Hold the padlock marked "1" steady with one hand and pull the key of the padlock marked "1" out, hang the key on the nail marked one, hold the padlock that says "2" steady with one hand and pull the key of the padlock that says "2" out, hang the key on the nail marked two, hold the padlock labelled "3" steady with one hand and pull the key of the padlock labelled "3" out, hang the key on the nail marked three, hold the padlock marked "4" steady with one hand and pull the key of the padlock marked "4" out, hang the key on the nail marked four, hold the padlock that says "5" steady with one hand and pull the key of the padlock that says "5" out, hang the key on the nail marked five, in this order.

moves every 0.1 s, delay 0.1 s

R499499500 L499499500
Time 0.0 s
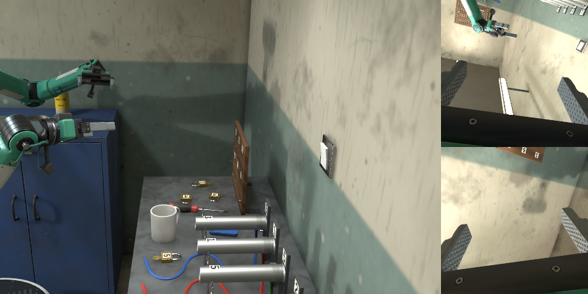C521 R428608552572514568433539563110e331674513 L385615700526507404596510526110e290649780

R499496500 L498496500
R498489500e501490499 L498489500e501491500
R498481500e500482500 L498482501e501483500
R498477500e500477500 L498477501e501478499
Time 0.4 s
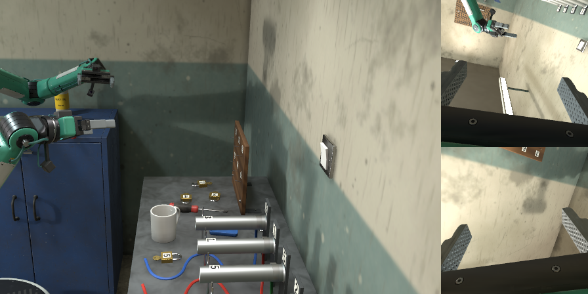C521 R428605552572514568433539563110e331673513 L385612700526507404596510526110e290647780

R498479500e500479501 L498480500e500479499
R499485501e499484501 L499485500e500484499
R499493501
hold
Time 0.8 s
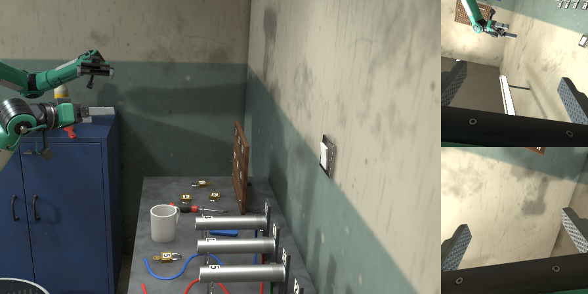C521 R428598552572514568433539563110e331664513 L385605700526507404596510526110e290638780

hold
hold
hold
B501499499
B506496496
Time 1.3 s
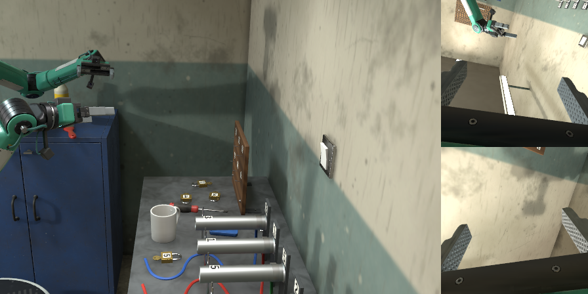C521 R428598552572514568433539563110e331664513 L385605700526507404596510526110e290639780

B514491491
B523485485
B531480478
B538474473
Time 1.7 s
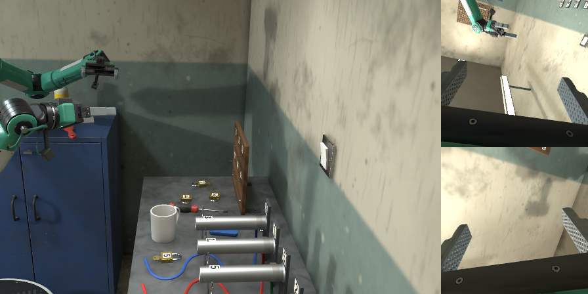C521 R433598546575514565436539566110e336664509 L395605695523506403597510523110e307639777

B544470469
B550466465
B554463462
B557461460
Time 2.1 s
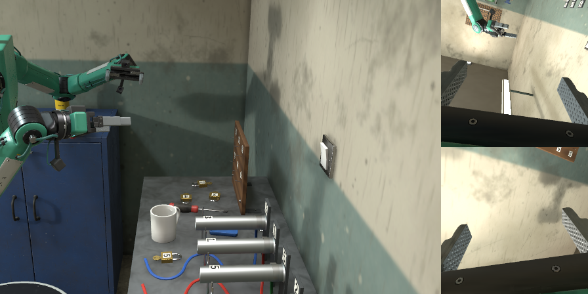C521 R447598527580514558442539571110e348664498 L424605679513506401599510514110e345639768

B558460459
B558459459
B556460460
B553463462
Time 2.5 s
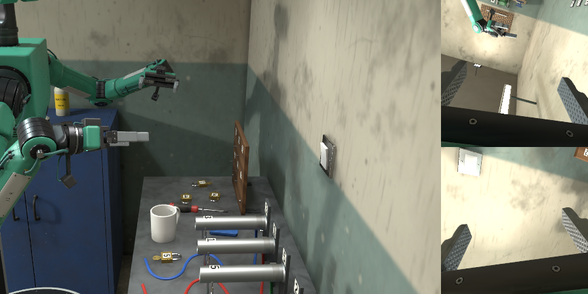C521 R463598501587514548451539578110e360664484 L458605654501507400599510502110e390639753

B549467465
B544470469
B538474473
B530480479
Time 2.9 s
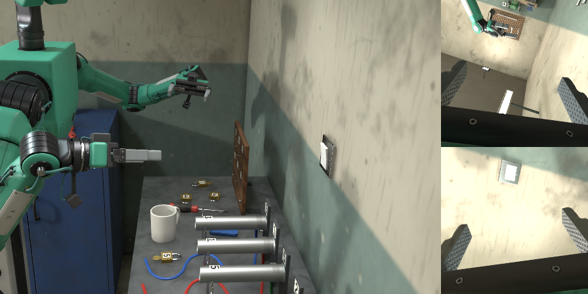C521 R473598478591514539459539582110e369664473 L483605631491507401599510492110e423638737

B522486485
B514491491
hold
hold
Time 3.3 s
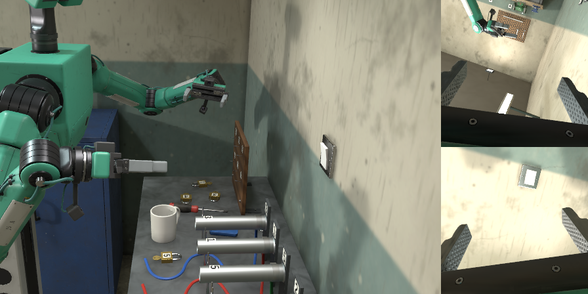C521 R476598468592514536462539584110e371664469 L492605621488507401599510488110e433638732

hold
hold
R501500499
hold
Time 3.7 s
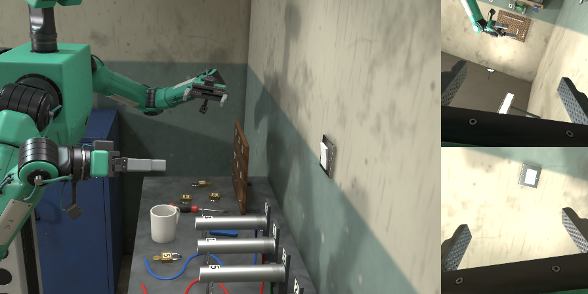C521 R475598469592514536462539584110e371664469 L491605622488507401599510488110e433639731

hold
hold
R500502507498499501460 L498502503502499497460
R503507515495497502460 L499506506505499493460
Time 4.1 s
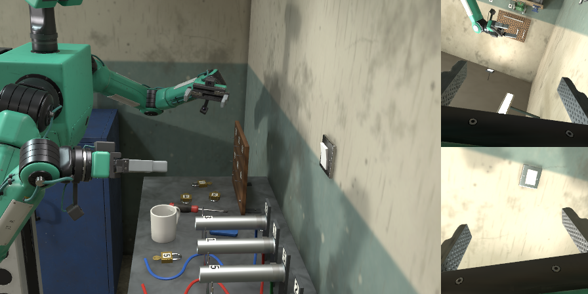C521 R476598468592514536462539584110e371664469 L492605621488507401599510488110e434639731

R508514529491493504460 L498513510509498487460
R511520542488490506460 L498520514513498482474
R514526552484487508474 L497527519518498477500
R515530558482485509500 L497531522521499474500
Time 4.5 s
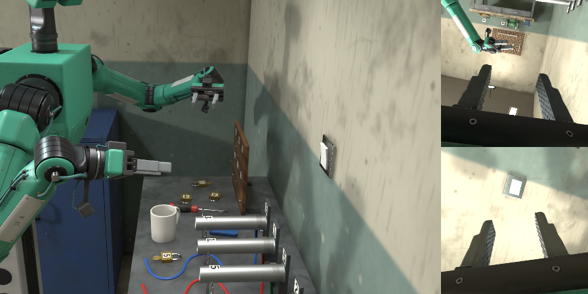C521 R479604479588523541453546575038e371662467 L492611625493521402599495491054e431635735

R516531561482483508500 L497535524522502473500
R515531561483482508500 L497537525523504474500
R516531562484481508500 L496539526525505475500
R515530560485481507500 L496539526525506476500
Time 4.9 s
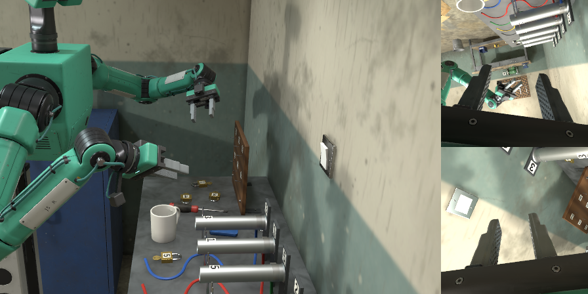C521 R486617504573545551432556548033e376652457 L491625634505551414591462483054e425629742

R513527553487482506500 L497537524523507480500
R510523545489484505500 L497533521520507484500
R510521541491485505500e548487499 L497531520519507486500
R510522543491484505500e557519520 L496534521521508487500
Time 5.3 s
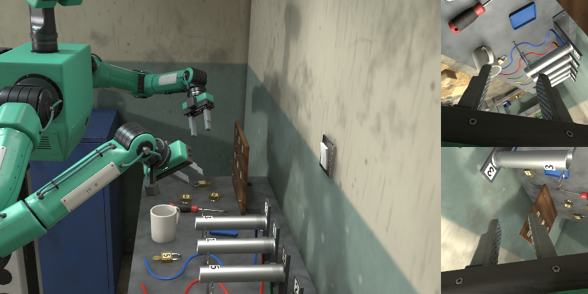C521 R492630529553563557418555515033e398634447 L489643645517575436573446457054e419624747

R512523547491482505500e563532532 L497537523522509487500
R513525552491480505500 L497542525524511487500
R514526555491478505500 L496547529527513487500
R514528558492477506500 L495551531530514488500
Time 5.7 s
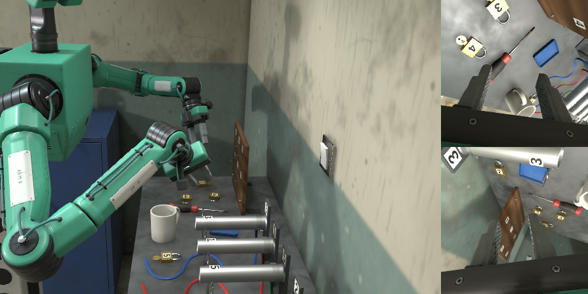C521 R497640546535573559414550489033e417643458 L489657653525587457557451434054e417624748

R514528559492476506500 L494553532531515490500
R514528559493476506500 L495551530529514493500
R514528558495476506500e551501552 L495547527526512495500
R513526554496477506500 L496536520521510497500
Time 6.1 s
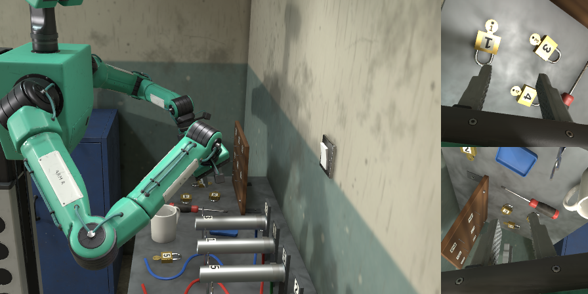C521 R503652571507581557420539455033e441649479 L487679666532594491535479409054e416627748

R511523547497479505500 L497523513514507498500
R508517536499484504500 L498512507507503499500
R505511523500490502500
R502505511500495501500 L498500499501500500500
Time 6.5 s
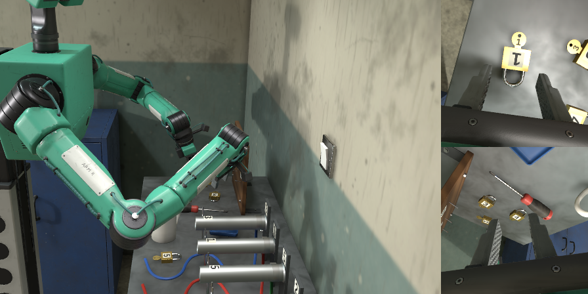C521 R508662591484584552435530431033e456648499 L486691673534594508525499403054e417630746

R500501503
hold
hold
hold
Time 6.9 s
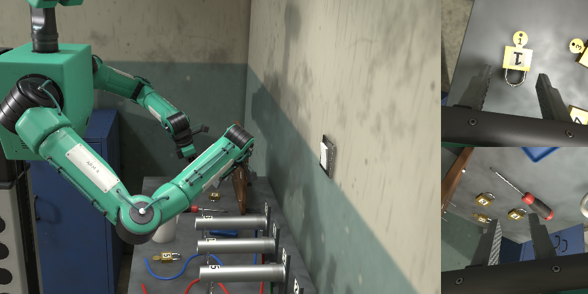C521 R508664595481584551437530428033e458648502 L486691673534594509525500403054e417630746

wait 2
R498498498 L499498499
hold
L499498499
hold
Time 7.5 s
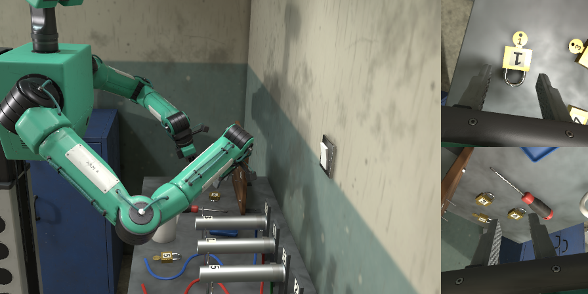C521 R508663594481584551437530428033e458648502 L486691672534594509525500403054e417630746

hold
L500503499
L502508499500499500500
L504516499
L505520498500499500500
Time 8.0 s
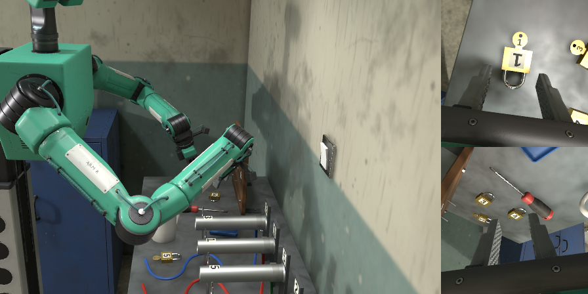C521 R508663594481584551437530428033e458648502 L487693672534594509526500403054e417631745

L505520499
L503516500
L501510500
L500505499500500499460
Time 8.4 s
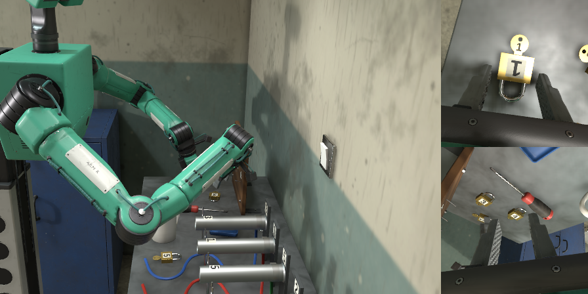C521 R508663594481584551437530428033e458648502 L489701672534594509527500404054e418634743

L499501499500500499460
L499499499500500500460
hold
hold
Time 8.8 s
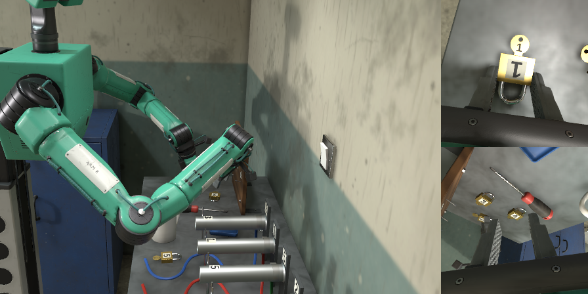C521 R508663594481584551437530428033e458648502 L489702672534594509527500404039e418635743

hold
R498499500 L499498500
R495501505 L499494500
R491505513 L499488498500501500500
R484510526 L497482493502505499500
R477514537 L494478486503512499500
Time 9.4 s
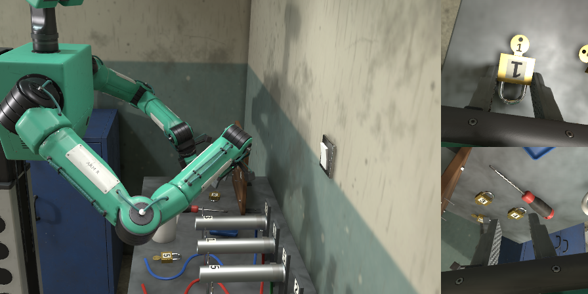C521 R507665597481584551437530428033e458649503 L489700672534594509526500403039e418634743

R471517547 L490479475506522499500
R468520552 L487481465508531498500
R470519550 L483482456511538497500
R474516543 L482481452513541497500
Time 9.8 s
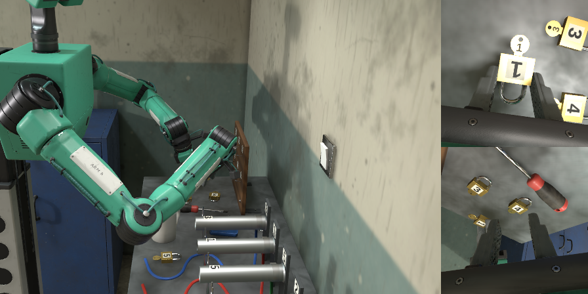C521 R496672615481584551437529428033e457655514 L485692663538592506497507400039e422633742

R481511530 L483482454512538496500
R488507518 L485485461511533496500
R494502507 L489489473508524497500
R497500502 L493493482505514498500
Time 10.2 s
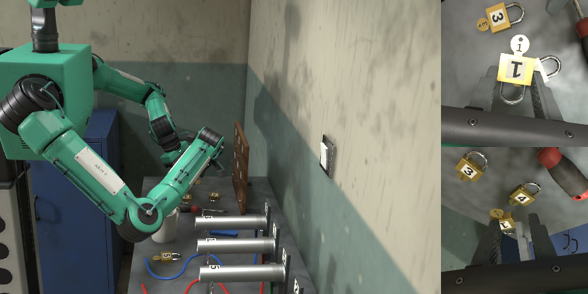C521 R487678630481584551437530428033e455660523 L478685643545589499443527422039e435633734

L496496491502506499500
R499499499 L498498497501502500500
hold
hold
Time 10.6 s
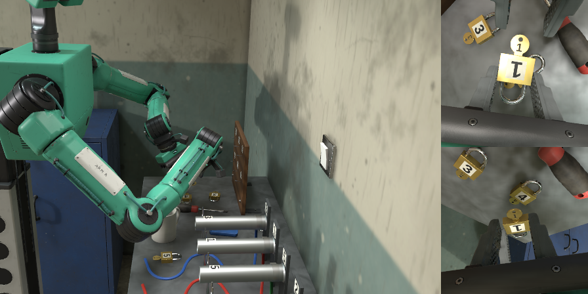C521 R487678630481584551437530428033e455660523 L477684640545589497437530428039e436633732

R497506503
R495513508500501499500
R494516511
R494513511
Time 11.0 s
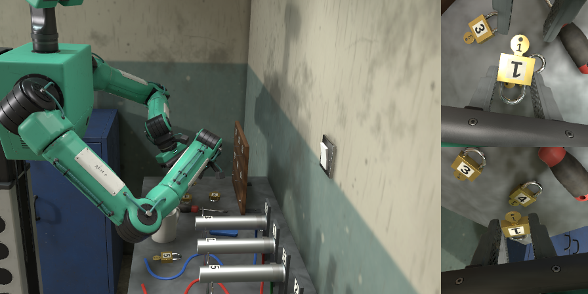C521 R486682632482584551437530428033e454662525 L478684640545589498437530428039e436633733

R495509507
R497504502
R499500500
hold
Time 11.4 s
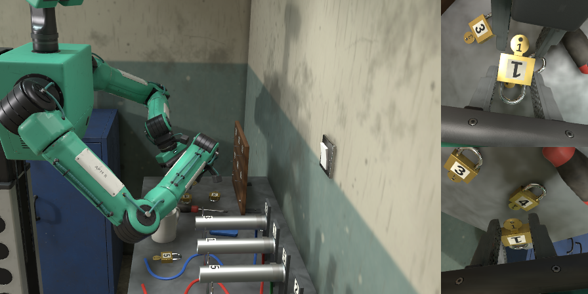C521 R484685635482584551437530428033e453663527 L478684640545589498437530428039e436633733

R499499499500500500467
hold
hold
hold
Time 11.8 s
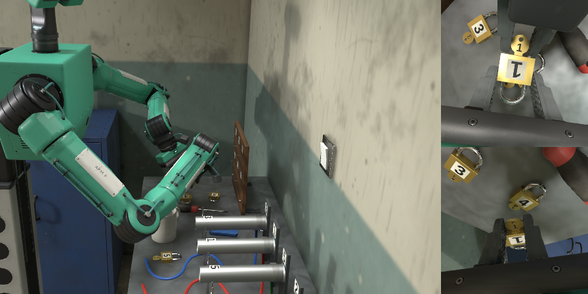C521 R484685635482584551437530428021e453663527 L477684640545589497437530428039e436633733

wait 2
R501499496
R504499494
R510499489
R514500485
R512500485
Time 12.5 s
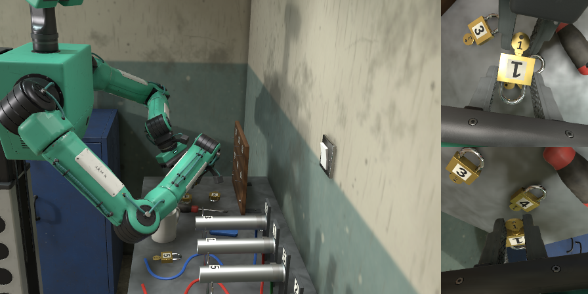C521 R486685634481584552437530428020e453662526 L478684640546589497437530428039e436633733

R507499490
hold
hold
R499499499
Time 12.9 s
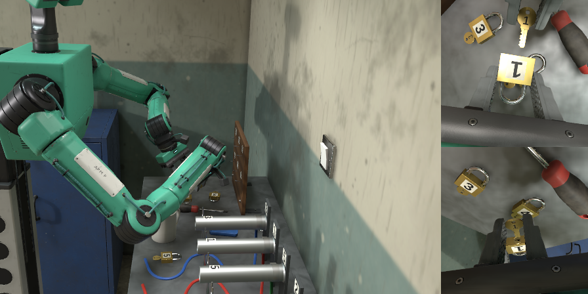C521 R490685630482584551437530428020e454661524 L478684640545589498437530428039e436633733

hold
hold
L501500504498496500500
L503503511496490501500
L507508523493480503500
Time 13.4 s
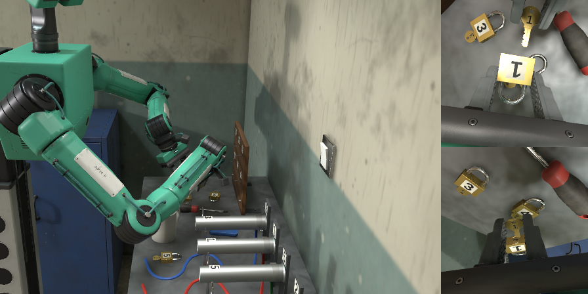C521 R490685629482584551437530428020e454661524 L478684642545589498440528425039e436633733

L511512533490471504500
L516515543488462504500
L517517547487458503500
L515516545489459502500
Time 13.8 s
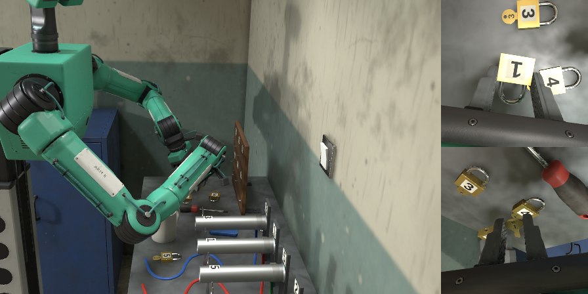C521 R490685629482584551437530428020e454661524 L483690657539592503479512403039e427633739

L513513538491465502500
L509511526494476501500
R500498498 L505510516497485500500
R503490495500500499500e506493497 L501512506499493500500
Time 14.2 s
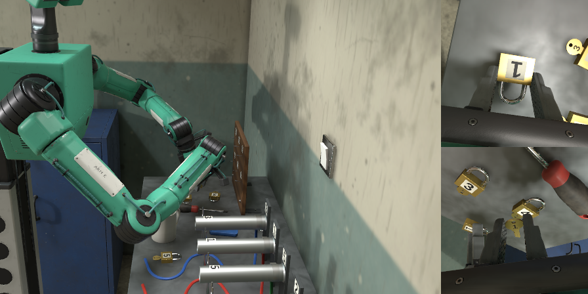C521 R490685629482584551437530428020e454661524 L489696671535593508523500403039e419633744

R507483493500499497500 L500513501
R510484494499498491500 L499510499
R510489497497496486500 L499506499
R511492501495493478500 L499502499
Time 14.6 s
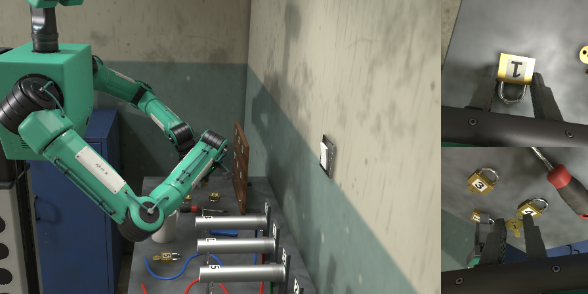C521 R494679628490586549443536426020e457657522 L489702672534594509527500404039e418635743

R513493505493491473500 L499501499500500500515
R514493508490490470500
R513493510488490470500 L499498499
R512495514486490470500 L498491499
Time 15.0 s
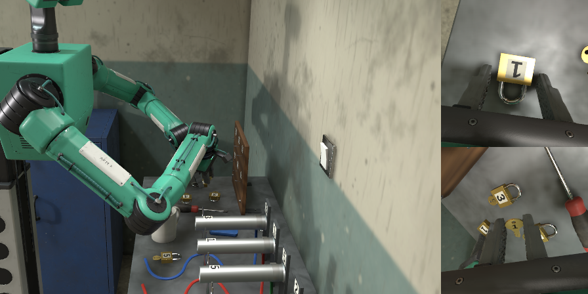C521 R499677630517590540467543416020e461653523 L489702672534594509527500404054e418635743

R511496516484490471500e517480522 L496482501499499499500
R510496520482490472500 L496470508496494499500
R509497522480490473500 L496461517492487499500
R507498524480492476500 L498461532487479499500
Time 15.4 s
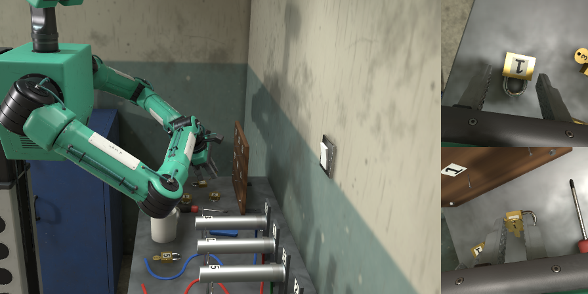C521 R504676638549584524497529404020e467645532 L488693675534594508532496405054e417632745

R508499524481494479500 L501466543483472499500
R512500520485495484500 L503470546482470500500
R515502514489497489500e505486527 L503474542483472500500
R514502507494499495500 L503480530488479500500
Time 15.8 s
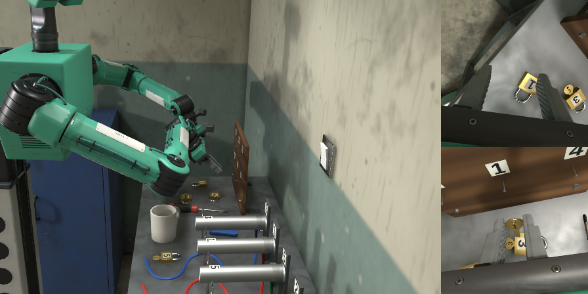C521 R510677648570571509510502401020e471637550 L488678694534594497568473432054e401615757

R510501502498499498500 L501487518493487500500
R505501499 L500494508496494500500
R501500498
hold
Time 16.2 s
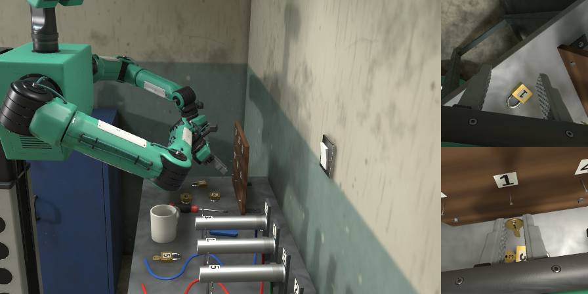C521 R513677649572569508511500401020e471636552 L489675699535594494576468443054e396611758

L499499499
hold
hold
R503500500
R507501500
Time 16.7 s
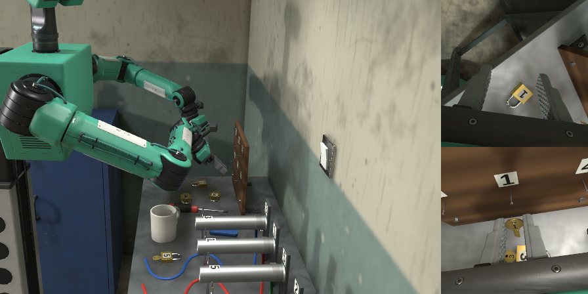C521 R513677649571569508511500401020e471636552 L489675700535594494576468443054e396611758

R509501500
R510501500
R508501500
R505500499
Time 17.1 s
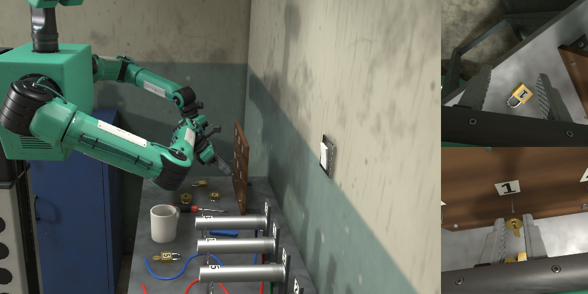C521 R517678650571570508511500401020e471636553 L489675700535594494576469443054e396611758

R502499499
hold
hold
R499499499
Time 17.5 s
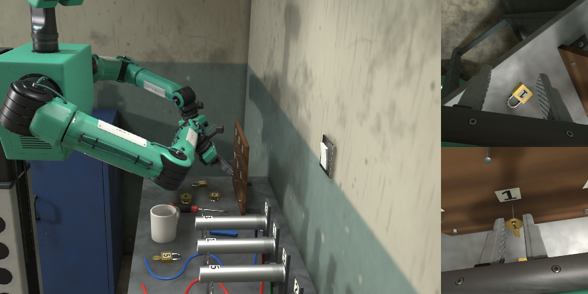C521 R518679650571569508511500401020e471636553 L489675699535594494576469443054e396611758

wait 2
R500499499
hold
R500499499
R500499499
R500499499
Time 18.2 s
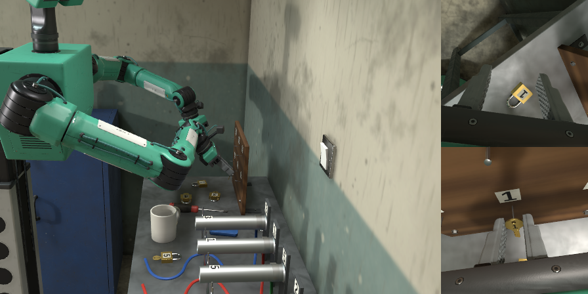C521 R519679650571569508511500401020e471636553 L489675700535594494576469443054e396611758

R500499499
R501499499
R501499499
R502500499
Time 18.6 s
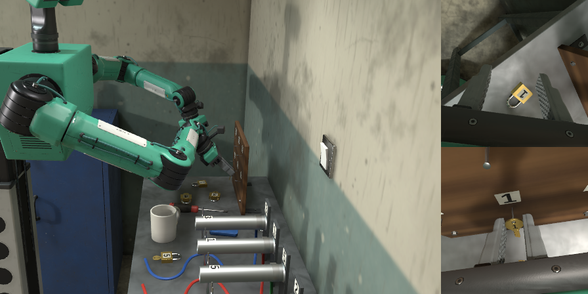C521 R520679650571569508511500401020e471636553 L489675700535594494576469443054e396611758

R503500500
R503500500
R502499499
R501499499
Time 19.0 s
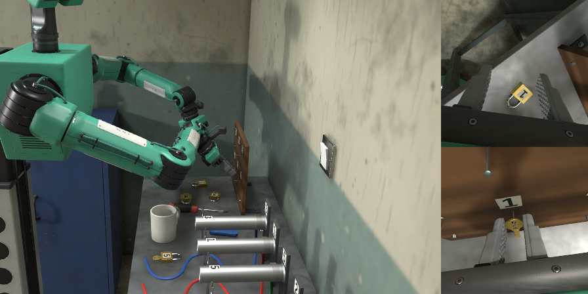C521 R521679650571570508511500401020e471636553 L489675700535594494576469443054e396611758

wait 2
R499499499
hold
R499499499500500500512
hold
